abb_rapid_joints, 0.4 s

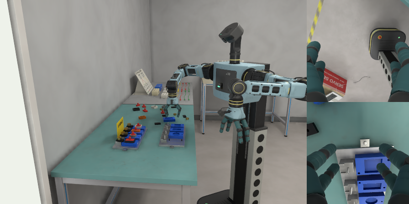R joints 73 84 -91 133 77 -78 -97, 336 -296 91, -1 1 -100, -83 55 1, 65, tips 19 -41 131, 19 41 131, -19 41 131, -19 -41 131. L joints 103 92 -98 119 -88 94 -63, 372 399 199, 0 0 -100, 0 -100 0, 112, tips 19 66 131, 19 -66 131, -19 -66 131, -19 66 131. Torso joints 768. Base. Camera 1077 1201 621, -36 -90 -25, -93 37 -3
T_ROB_R: MoveAbsJ [73.4,84.1,-91.0,132.5,77.2,-78.3,-96.8], vmax, fine, tool0;
T_ROB_R: g_MoveTo 65.4;
T_ROB_R: Set_thumb [18.7,-40.9,131.1];
T_ROB_R: Set_index [18.6,40.7,130.9];
T_ROB_R: Set_middle [-18.6,40.8,131.0];
T_ROB_R: Set_ring [-18.6,-40.6,130.5];
T_ROB_L: MoveAbsJ [103.1,92.2,-98.4,119.0,-88.1,94.4,-63.0], vmax, fine, tool0;
T_ROB_L: g_MoveTo 111.7;
T_ROB_L: Set_thumb [18.6,66.1,131.0];
T_ROB_L: Set_index [18.6,-66.1,131.0];
T_ROB_L: Set_middle [-18.6,-66.1,131.0];
T_ROB_L: Set_ring [-18.6,66.1,131.0];
Set_torso [767.7];
Set_base [0.0,0.0,0.0];

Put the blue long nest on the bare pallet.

T_ROB_R: MoveAbsJ [69.5,98.2,-90.9,127.4,79.4,-71.4,-63.9], vmax, fine, tool0;
T_ROB_R: g_MoveTo 65.9;
T_ROB_R: Set_thumb [18.7,-41.1,131.1];
T_ROB_R: Set_index [18.6,41.0,130.9];
T_ROB_R: Set_middle [-18.6,41.1,131.0];
T_ROB_R: Set_ring [-18.6,-41.0,130.5];
T_ROB_L: MoveAbsJ [103.1,92.1,-98.4,119.0,-88.1,94.4,-63.0], vmax, fine, tool0;
Set_base [-0.1,-0.2,0.0];
